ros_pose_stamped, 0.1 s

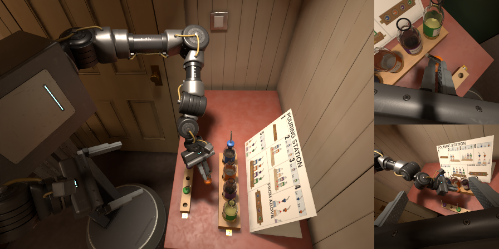R 445 7 515, 37 84 -40, 81 -50 -31, 110. L 534 217 181, 49 -31 -81, -53 -85 0, 7. Base. Camera 709 -110 944, -37 52 -77, 87 49 -8
right_pose: {position: {x: 0.4446, y: 0.0066, z: 0.5145}, orientation: {x: -0.768, y: -0.332, z: -0.401, w: 0.373}}
right_gripper: {position: 0.1100}
left_pose: {position: {x: 0.5340, y: 0.2171, z: 0.1812}, orientation: {x: 0.915, y: -0.262, z: 0.294, w: 0.086}}
left_gripper: {position: 0.0067}
base: {forward: 0.0000, left: 0.0000, turn_left: 0.000}

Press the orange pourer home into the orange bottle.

right_pose: {position: {x: 0.4445, y: 0.0063, z: 0.5147}, orientation: {x: -0.768, y: -0.332, z: -0.401, w: 0.373}}
left_pose: {position: {x: 0.5442, y: 0.2341, z: 0.1951}, orientation: {x: 0.935, y: -0.177, z: 0.301, w: 0.058}}
left_gripper: {position: 0.0000}
